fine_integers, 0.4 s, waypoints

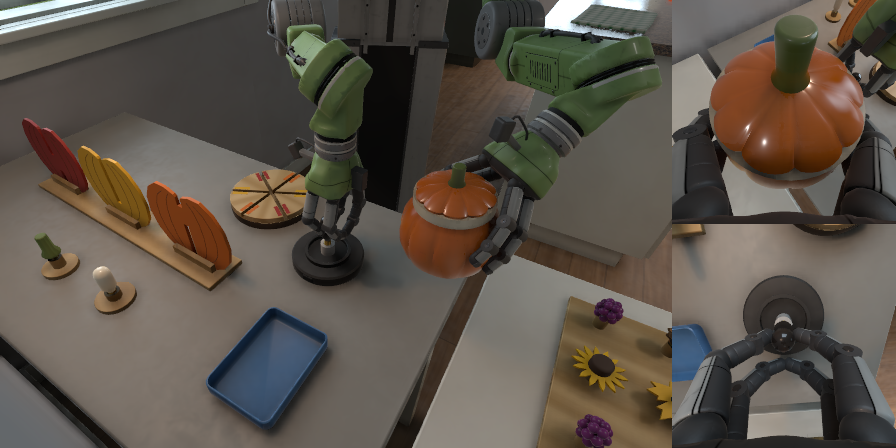R 433 -83 87, 0 -1 -100, -85 53 0, 19, tips 18 -18 146, 18 17 146, -18 6 142, -18 -5 142. L 510 89 172, 29 -63 -72, -90 -43 0, 122, tips 19 70 147, 18 -68 147, -18 -67 147, -18 68 147. Base. Camera 923 -36 528, -75 -7 -66, -9 100 0
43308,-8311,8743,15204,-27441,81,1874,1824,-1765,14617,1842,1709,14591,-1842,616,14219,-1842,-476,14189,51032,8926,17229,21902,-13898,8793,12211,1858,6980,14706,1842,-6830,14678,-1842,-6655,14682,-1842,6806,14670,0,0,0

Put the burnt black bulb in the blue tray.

41669,-8101,8827,25707,-17981,-12,425,1810,40,13880,1842,-735,13496,-1842,-762,13592,-1842,875,13558,50968,8979,17396,21889,-13895,8825,10757,1643,5050,15118,2142,-2033,14779,-1542,-2955,14882,-1542,1905,14772,9,8,2
